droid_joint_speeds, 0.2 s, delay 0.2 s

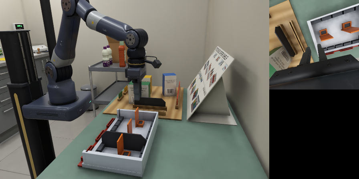R joints 23 37 72 0 71 -20, 525 -194 981, 0 0 -100, -5 -100 0, 24. Torso joints 480. Base. Camera 668 -911 1254, -20 93 -32, 98 20 -3

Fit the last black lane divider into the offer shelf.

[-0.43, -0.01, 0.13, 0.00, -0.12, 0.42, 0.78, 0.000, 0.000, 0.000, 0.00]
